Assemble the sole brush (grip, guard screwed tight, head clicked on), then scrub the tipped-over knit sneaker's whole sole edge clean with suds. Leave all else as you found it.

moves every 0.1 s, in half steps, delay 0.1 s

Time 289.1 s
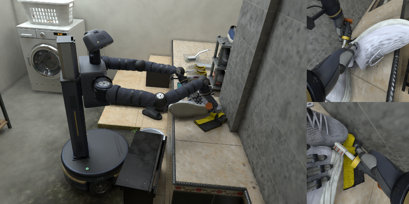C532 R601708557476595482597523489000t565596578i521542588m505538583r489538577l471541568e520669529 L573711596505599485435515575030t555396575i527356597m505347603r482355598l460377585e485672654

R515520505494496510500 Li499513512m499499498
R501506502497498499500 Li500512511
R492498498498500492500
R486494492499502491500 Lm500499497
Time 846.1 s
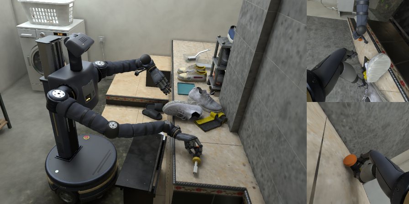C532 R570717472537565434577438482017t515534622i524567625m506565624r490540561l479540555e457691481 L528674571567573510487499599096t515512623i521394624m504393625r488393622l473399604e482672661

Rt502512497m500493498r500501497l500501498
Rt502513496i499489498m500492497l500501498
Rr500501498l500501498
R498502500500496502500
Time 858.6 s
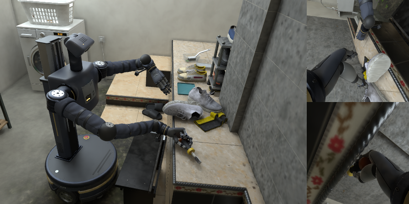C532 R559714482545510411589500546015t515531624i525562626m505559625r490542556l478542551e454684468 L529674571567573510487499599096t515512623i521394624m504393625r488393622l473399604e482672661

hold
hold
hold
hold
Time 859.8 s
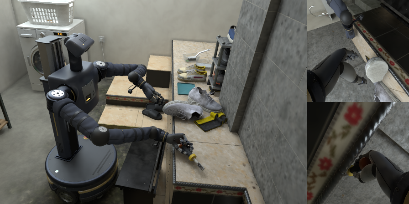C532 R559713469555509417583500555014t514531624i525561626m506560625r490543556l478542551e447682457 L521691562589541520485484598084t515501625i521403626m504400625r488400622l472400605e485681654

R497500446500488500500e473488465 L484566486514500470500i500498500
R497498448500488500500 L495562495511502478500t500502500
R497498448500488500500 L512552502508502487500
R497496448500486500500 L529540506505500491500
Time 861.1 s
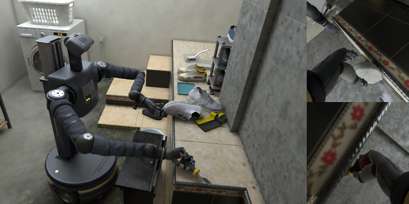C532 R558713445571510430570501571015t515531624i524562626m506559625r490543556l478542551e434681443 L529710563596517523481476595090t515506624i521401626m504401625r488400622l472400605e483692653

L510502503
L521504505t500495500i500504500m500505500r500505500
L527504507t500496500i500504500m500504500r500504500l500503502
L531506508t500496500i500501500m500502500
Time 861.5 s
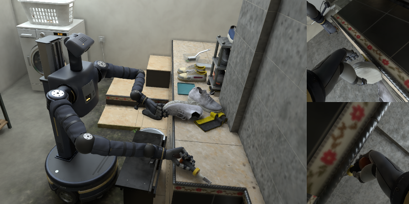C532 R558713445571510430570501571015t515531624i524562626m506559625r490543556l478542551e434681443 L533711563596517524481476595080t515500624i521405626m504406625r488406622l472403606e482691654

L533506508t500485501i500507501m500504500
L534506510t500497500i500501500m500501500
L529504508t500503499
L521502505t500507499i500498499m500499500
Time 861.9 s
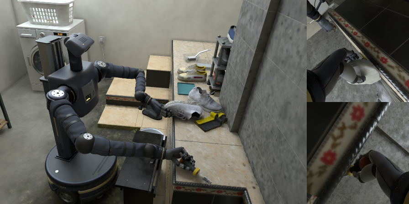C532 R559713445571510430570501571015t515531624i524562626m506559625r490543556l478542551e434681443 L540712565596517524481476595068t515492625i521410626m504409625r488408622l472406607e482691655

L515502504
Rt504534485i496477490
Lt500501500
hold
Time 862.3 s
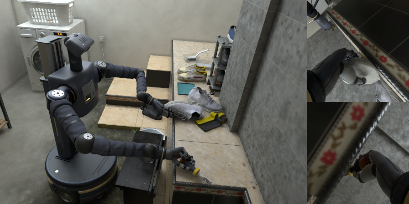C532 R559713445571510430570501571015t515531624i525561626m506559625r490543556l478542551e434681443 L542713566596517524481476595074t515497624i521408625m504408625r488408622l472406607e482690656

Lt500494500i500505500m500505500r500505500l501503501
Lt500494500
Lt500494500i500505500m500505500r500505500l500505502
Lt500495500i500505500m500505500r500505500l500507501
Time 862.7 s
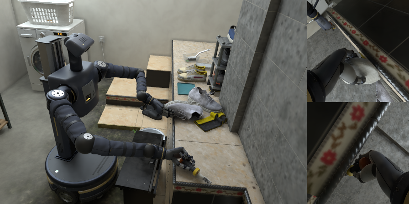C532 R559713445571510430570501571014t515531624i526561625m506560625r490543556l478542551e434681443 L542713566596517523481476595065t515493624i521413625m504413625r488412622l473409608e481690656

Lt500495500i500505500m500505500r500505500
Lt500500501i500505500m500501500r500505500
Lt500501500i500505500m500499500r500505500l500503500
Li500505500r500505500l500504500
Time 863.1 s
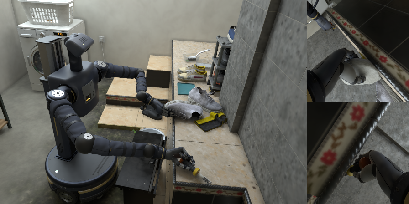C532 R559713445571510430570501571014t515531624i526561625m506560625r490543556l478542551e434681443 L542713566596517523481476595060t515492625i521419625m504415625r488418622l473416609e481690656

Lt500501500i500505500r500501500l500504500
Lt500499500i501500500l500503500
Lt501485499i500505499m500504499r500502500
Rt506535484i494477489 Lt502470496i499512498m500508499r500504499
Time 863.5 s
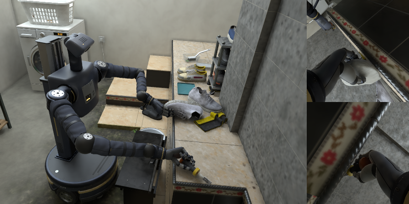C532 R559713445571510430570501571014t515531624i526561625m506560625r490543556l478542551e434681443 L542713566596517523481476595061t515493624i521421625m504414625r488420622l473420609e481690656

Lt503462493i499518497m500510499r500505499
Lt502465493i499519497r500506499
Ri500477491m500485492 Lt503463492i499522496m500512499l500503500
Lm501512498
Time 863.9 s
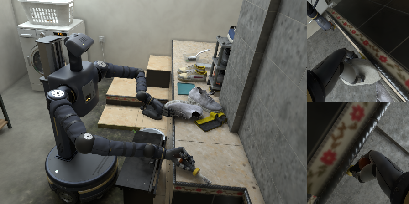C532 R558713445571509430570501571015t519530624i519563625m506558625r490543556l478542551e434681443 L542713566596517524481476595055t515489625i521422625m504417625r487419622l473421609e481690656

Rt500535484m499487493
Lt503463491m501510498r501506499
Rt501535484i496476490
hold
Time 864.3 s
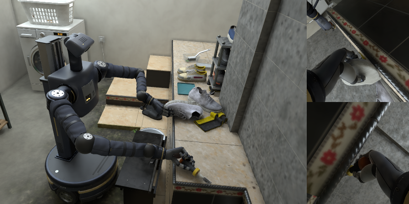C532 R558713445571509430570501571014t514531624i524562626m506558625r490543556l478542551e434681443 L542713566596517524481476595054t515489625i521422625m504417625r487420622l473423609e482690656

hold
hold
Rt508534485m499485493
hold
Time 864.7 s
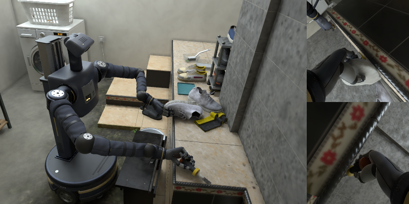C532 R558713445571510430570501571014t511531623i525561625m506559625r490543556l478542551e434681443 L542713566596517524481476595054t515489625i521422625m504417625r487420622l473423609e482690656

L502494500499500504500
Rt509534484i495477489 L506484501497500508500
L512468502494500517500
Ri492476489m500487493 L519448506492500529500t500463491
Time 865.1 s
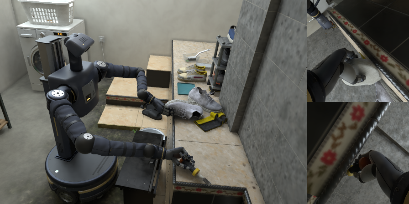C532 R559713445571510430570501571010t512532623i530560625m506555624r490543556l478542551e434681443 L543711566595522523482476595054t517489625i521422626m504417625r487421621l473423609e482689656

Rt510533484i488476487m500492495 L525432509491500536500
L530428510489500538500e510436503
Rt511533485i489474487m499493496 L534430510489500540500e510436501
L538432511489500540500t498464491i500522495m500511498
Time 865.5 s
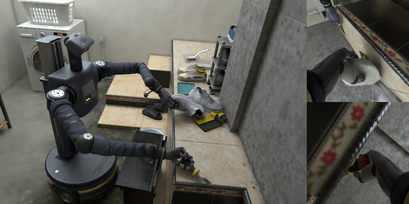C532 R559713445571509430570501571010t517533623i525564626m506552623r490543556l478542551e434681443 L549698568585548521488479597054t517489625i521422626m504417625r487421621l473423609e484677657

Rt505533485i494471487m500497499 L536432509489500538500
L529432508489500536500
L515430504491500527500
L498428498494500517500
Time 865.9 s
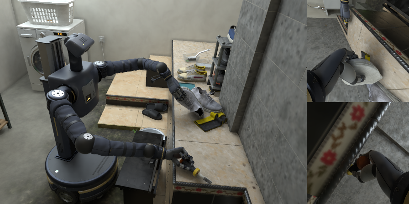C532 R559713445571510430570501571010t518532623i526564626m506552623r490543556l478542551e434681443 L555684570569571515493485599054t515489624i521422625m504417625r488421621l473423609e487667654

L489432489489498509500
L489442481474492505500
Rt504533484i493471486m500498498 L496454470456486502500
L503466461441482498500
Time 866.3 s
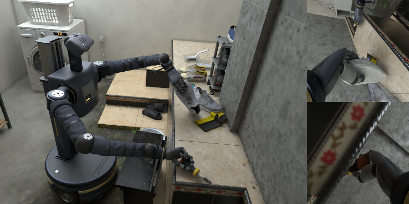C532 R559713445571510430570501571010t518532623i526564626m506552623r490543556l478542551e434681443 L554670566563578507490499600054t515489624i522422625m504418625r488422621l473423609e488663651

L506472457436480500500
Rm500499500 L506476457435478509500e498532502
L508480455435476515500e503532492
L508482453436476518500e506538483
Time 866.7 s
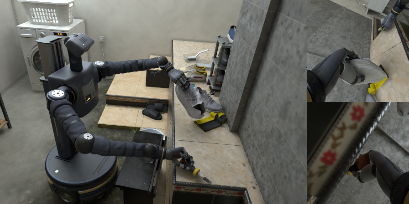C532 R559713445571510430570501571011t517532623i525564626m506552623r490543556l478542551e434681443 L555665556561577479473544586054t515489624i522422625m504418625r488422621l473423609e488669652

L506486453439476524500
R500500500t503533485 L508490453442476532500
L510494452446476537500
L510498452451476543500
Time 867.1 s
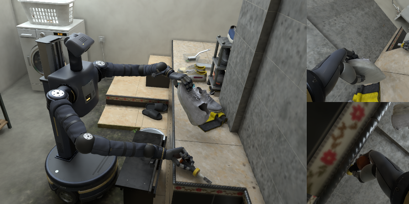C532 R559713445571509430570501571010t517532623i525564626m506552623r490543556l478542551e434681443 L557662544550574455448567552054t514489624i522422625m504418625r488422621l473423609e490678646

L510502452454474546500
L510506454458474550500
L510510452465474555500
L512512450471474558500t502463491r501505500e514494425
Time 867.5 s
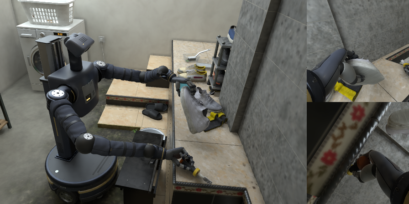C532 R559714445571510430570501571010t517533623i525564626m506552623r490543556l478542551e434681443 L559664533533572439418554519053t514489624i522423625m504418625r488421621l473423609e493686632

L512512450476474560500
L510514450480476563500
Rt502533484 L507526459482482551500
L502542471487490524500
